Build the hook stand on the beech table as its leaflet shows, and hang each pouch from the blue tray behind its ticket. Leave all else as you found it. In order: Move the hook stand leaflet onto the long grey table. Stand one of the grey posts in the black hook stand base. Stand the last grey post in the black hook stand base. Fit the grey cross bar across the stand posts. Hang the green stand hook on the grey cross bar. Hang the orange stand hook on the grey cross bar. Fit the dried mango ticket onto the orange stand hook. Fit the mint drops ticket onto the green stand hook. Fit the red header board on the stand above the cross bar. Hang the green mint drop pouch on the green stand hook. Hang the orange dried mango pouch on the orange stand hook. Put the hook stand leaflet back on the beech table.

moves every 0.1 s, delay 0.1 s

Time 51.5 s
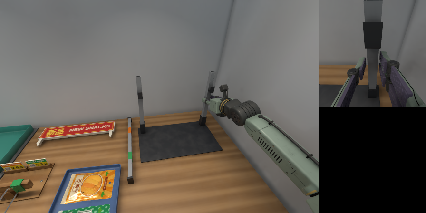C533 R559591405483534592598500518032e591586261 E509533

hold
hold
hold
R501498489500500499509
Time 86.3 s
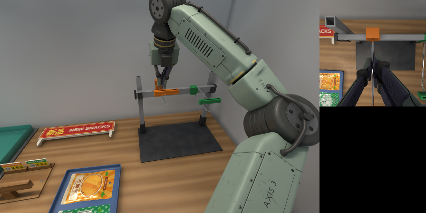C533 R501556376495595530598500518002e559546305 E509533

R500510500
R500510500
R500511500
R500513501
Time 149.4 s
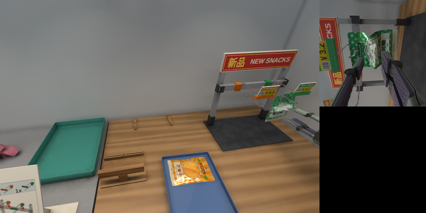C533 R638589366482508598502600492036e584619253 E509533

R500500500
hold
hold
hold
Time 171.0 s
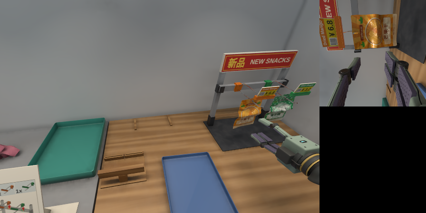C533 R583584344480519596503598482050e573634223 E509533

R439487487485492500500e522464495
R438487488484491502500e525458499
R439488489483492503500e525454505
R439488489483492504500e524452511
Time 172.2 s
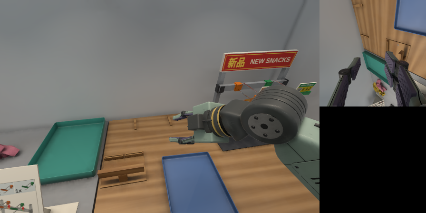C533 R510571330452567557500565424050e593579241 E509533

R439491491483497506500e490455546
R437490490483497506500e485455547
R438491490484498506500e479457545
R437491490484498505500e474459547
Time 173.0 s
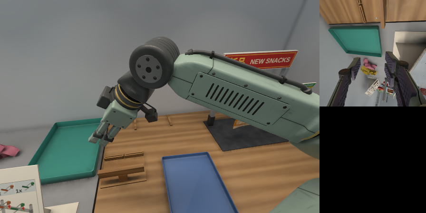C533 R459564321441578518499522402050e576546282 E509533

R438493487484498503500e449504562
R439494486484498503500e447503552
R438495485483498502500e443505547
R438495484483498501500e441503540
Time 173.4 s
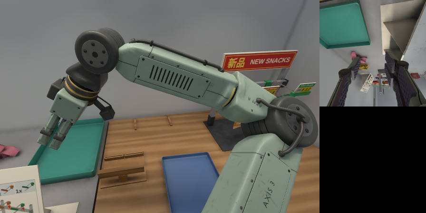C533 R430561315437578494503495400050e549547313 E509533

R440496483483498501500e438510537
R441497481483497500500e438512531
R442500479482496499500e438508523
R443502477483496498500e440504515
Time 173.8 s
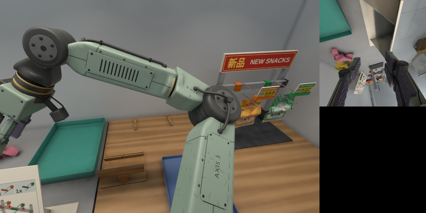C533 R408560308439575475506473404050e529550324 E509533

R445504474484495498500e440506511
R450508474488494499500
R458512476493495500500
R470513481497497501500
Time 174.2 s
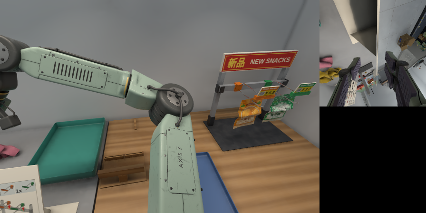C533 R386562297445570454511452413050e504552329 E509533

R482511488
R492507495
hold
hold
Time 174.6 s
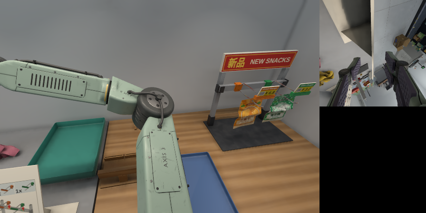C533 R377566291446568451514450415050e495555329 E509533

hold
R500500500500499500500
hold
R497503497
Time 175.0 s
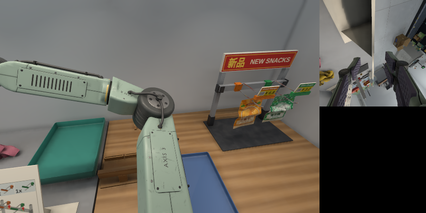C533 R377566291446568451514450415050e494555330 E509533

R492509493e495499499
R487514489e491500499
R486516488e488501499
R488515489
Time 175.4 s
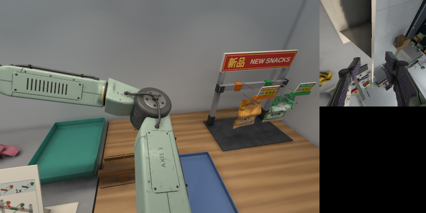C533 R374569288446568451514450415050e492555329 E509533

R490514491
R492509493
R496505497
hold
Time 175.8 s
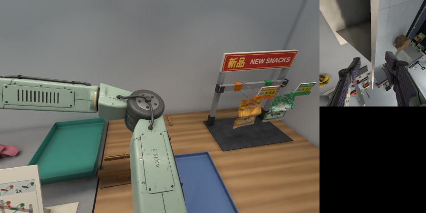C533 R369575285446568451514450415050e489556329 E509533

hold
hold
R500500500500500500460
R500500500500500500460
R500500500500500500460
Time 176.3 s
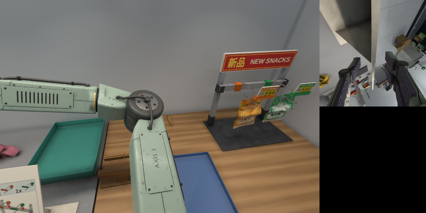C533 R369575284446568451514450415050e488557329 E509533

R500500500500500500460
R500500500500500500461
hold
hold
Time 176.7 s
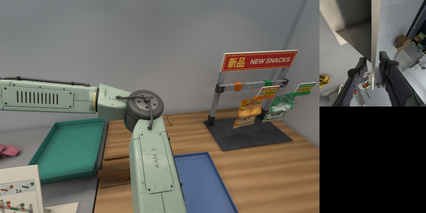C533 R369575284446568451514450415022e488557329 E509533

hold
hold
hold
hold
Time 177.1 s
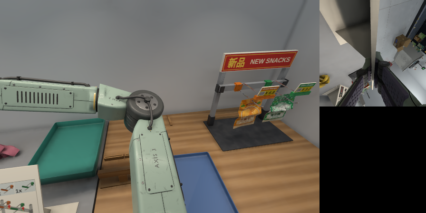C533 R369575284446568451514450415003e488557329 E509533

hold
hold
hold
R500489500
R500478500
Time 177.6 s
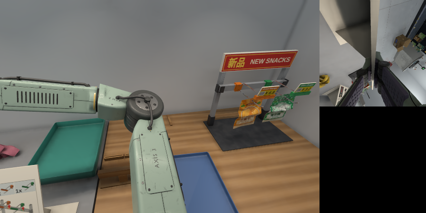C533 R369574284446568451515450415003e488556329 E509533

R501469501e497485495
R502466505e499485495
R506466517500500502500e504490497
R511467529499500503500e509497500
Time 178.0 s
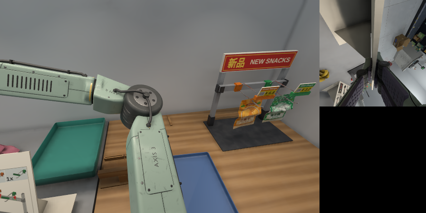C533 R370563286446568451515450415003e487552328 E509533

R515469542499500504500e513501502
R518470549499500505500e513503503
R520473553499501506500e514505504
R521475553499501505500e511505503
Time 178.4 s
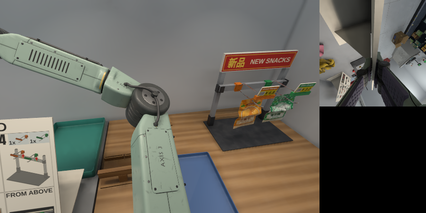C533 R376550304442565450518451415003e491551328 E509533

R522476554499500505500e509501501
R523476553500500505500e505500500
R525478552500501505500e504499500
R527479550500501505500e504496499
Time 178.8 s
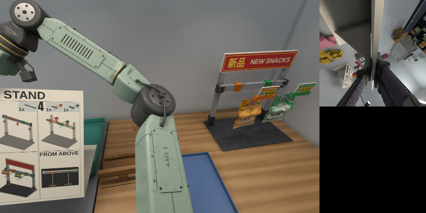C533 R386541326438560450522452415003e495552329 E509533

R532480550500501505500e504494499
R535482547500500504500e502493497
R535486539e502493496
R533489532500501501500e503493497
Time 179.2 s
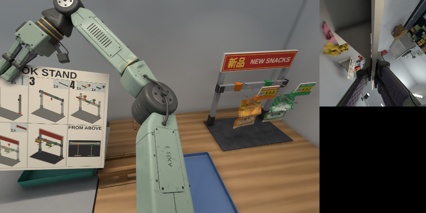C533 R401532347434557450525454415003e496549327 E509533

R527494522500501501500e507496499
R521497515e507497499
R511499506
hold
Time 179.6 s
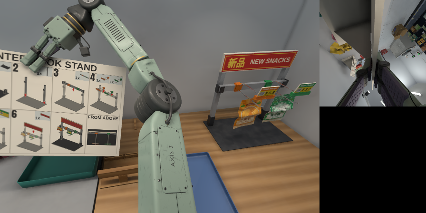C533 R410531354433556451525454415003e498548327 E509533

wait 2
R500499500
B500498500
B500495500
B500492500
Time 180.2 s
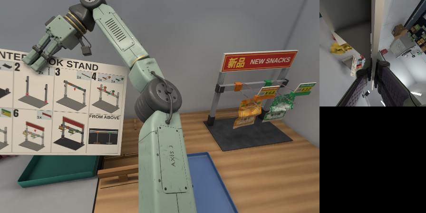C533 R410531354433556451525454414003e499547327 E509533

B500488500
B500484500
B500481500
B500478500
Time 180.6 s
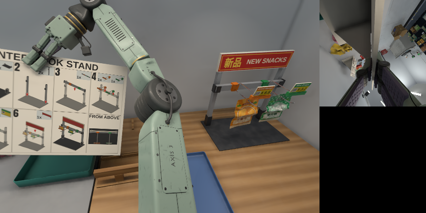C533 R410531354433556451525454414003e498547327 E509533

B500476500
B500472501
B500469501
B500466500
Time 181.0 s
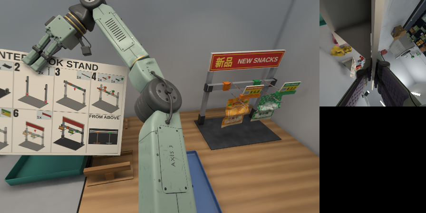C533 R410531354433556451525454414003e498547327 E509533

B500464500
B500461500
B500460500
B500458500
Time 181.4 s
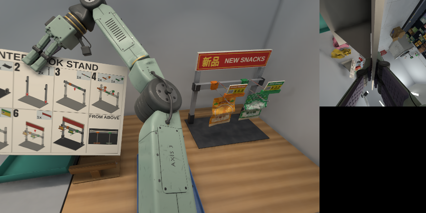C533 R410531354433556451525454414003e498547327 E509533

B500457501
B500456501
B500454500
B499453500
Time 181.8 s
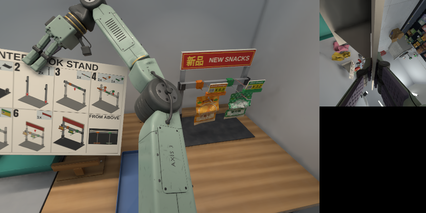C533 R410531354433556451525454414003e498547327 E509533

B499453500
B500453500
B500453500
B500454501
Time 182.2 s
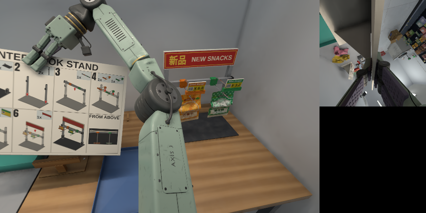C533 R410531354433556451525454414003e498547327 E509533

B500455501
B500454501
B500455500
B500457500
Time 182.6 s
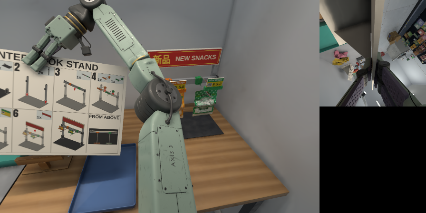C533 R410531354433556451525454414003e498547327 E509533

B500458500
B500460500
B500462500
B500465500
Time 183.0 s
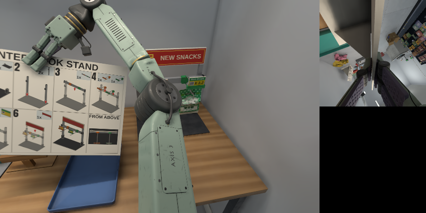C533 R410531354433556451525454414003e498547327 E509533

B500468501
B500470501
B500473500
B500476500
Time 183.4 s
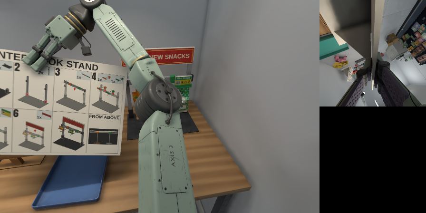C533 R410531354433556451525454414003e498547327 E509533

B500479500
B500482500
B500486500
B500489500
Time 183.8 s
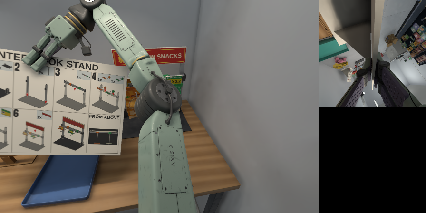C533 R410531354433556451525454414003e498547327 E509533

B500493500
B500496500
hold
hold
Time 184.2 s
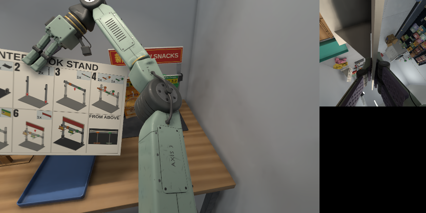C533 R410531354433556451525454414003e498547327 E509533

hold
hold
R510499504
R522500509500500499500
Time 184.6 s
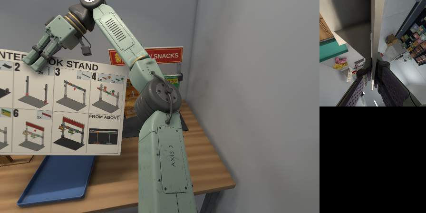C533 R410531354433556451525454414003e498547327 E509533

R536503512
R545506511500500498500
R553511510500500497500e537507500
R558516507501500496500e543508499
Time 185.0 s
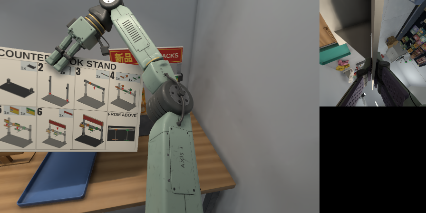C533 R428533359435558452523455414003e510550328 E509533

R559521503501500495500e546513497
R559524501500500494500e545515495
R557526499499500494500e542516494
R556528498500499494500e540517492
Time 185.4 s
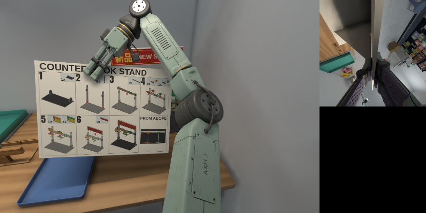C533 R452543360439563453519454413003e529556326 E509533

R555530498500499494500e538518489
R552531498500500495500e536518489
R548531499500500495500e534515486
R540528499500500496500e529508486
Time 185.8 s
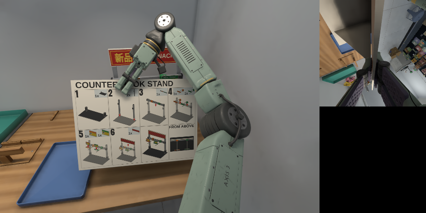C533 R471554360442567454517454413003e541562323 E509533

R529523500499500496500e520505489
R518517500e512505494
R508509500
R502503500500500499500
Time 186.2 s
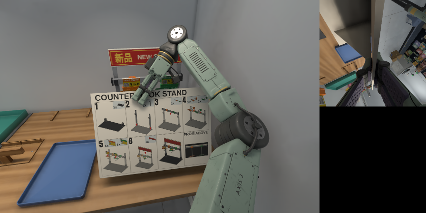C533 R482564360445569453515453413003e551565318 E509533

hold
hold
hold
R503506502499500499500
R505514504498500499500e502504499
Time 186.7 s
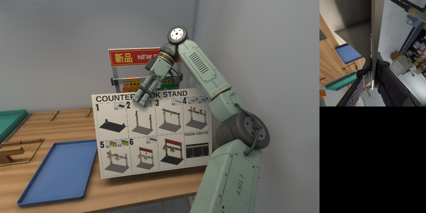C533 R482564360445570454515454413003e551566318 E509533

R507519505497500499500e503505499
R507517505497500499500e503504498
R504514503e502504499
R501511501499500499500e501505500
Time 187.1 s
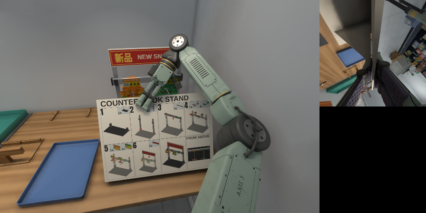C533 R485571361446568451515451414003e553568317 E509533

R500509500e501505500
R500508500e501504500
hold
hold
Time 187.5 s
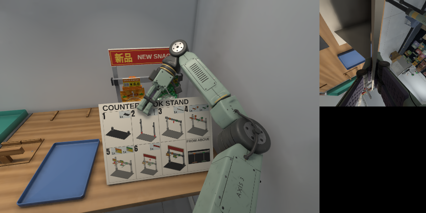C533 R485575362446568451515450414003e553570317 E509533

R500500500
hold
R500500500500500500514
hold
hold
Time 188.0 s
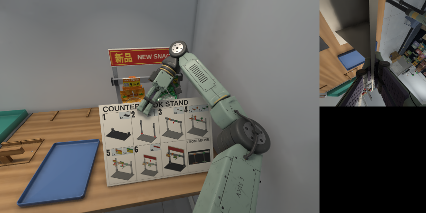C533 R485575362446568451514450415007e553570317 E509533

hold
hold
hold
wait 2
R496492504502500501540
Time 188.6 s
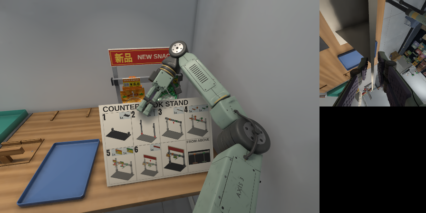C533 R485575362446568451514450415020e553570317 E509533

R491484508504500501540
R486478511506500501540
R485476511507500501540
R483478506506500501535e488482503
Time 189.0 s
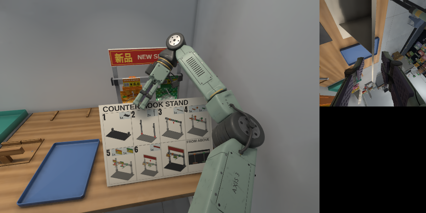C533 R481569365445571455515455412039e550567319 E509533

R480481498504500500500
R472483487504501499500
R465483479504502499500
R458482474506503498500e500485495
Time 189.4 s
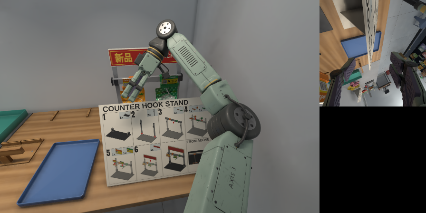C533 R469560362446574461514462409070e545560320 E509533

R453483472509505497500e499479494
R452485471512508495500e500475491
R456488473514510495500
R462489473513510494500e495480494
